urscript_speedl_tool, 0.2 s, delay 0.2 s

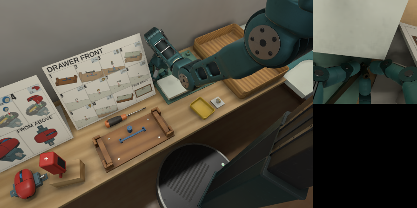R 12 801 661, -25 96 -12, -93 -27 -23, 17, tips 0 -17 152, 15 8 152, -15 8 152. Base. Camera 831, 2 85 53, 100 -3 0

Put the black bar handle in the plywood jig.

speedl(in_tool([0.000, 0.000, 0.000, 0.00, 0.00, 0.00]), a=5)
rq_move(255)
set_thumb([0.000, 0.003, 0.001])
set_index([-0.015, -0.014, 0.001])
set_middle([0.015, -0.014, 0.001])
set_base([0.000, 0.000, 0.00])
